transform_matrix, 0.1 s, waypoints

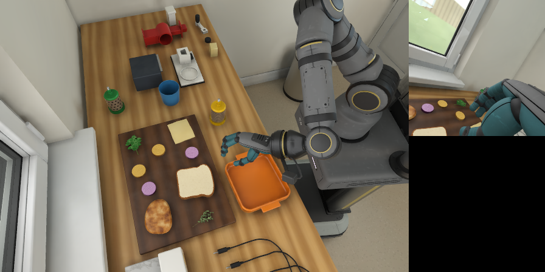R 448 142 219, 49 5 -87, 71 -61 37, 26, tips 13 20 104, 18 58 105, 3 59 105. Base. Camera 538 437 800, -4 -53 -85, -100 8 0
matrix: 0.509 0.706 0.494 0.448 0.794 -0.606 0.049 0.142 0.334 0.367 -0.868 0.219; gripper: 0.026; thumb: 0.013 0.020 0.104; index: 0.018 0.058 0.105; middle: 0.003 0.059 0.105
base: 0.000 0.000 0.000

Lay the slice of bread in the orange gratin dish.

matrix: 0.591 0.715 0.373 0.450 0.787 -0.613 -0.073 0.166 0.177 0.337 -0.925 0.173; index: 0.018 0.059 0.105; middle: 0.004 0.059 0.105
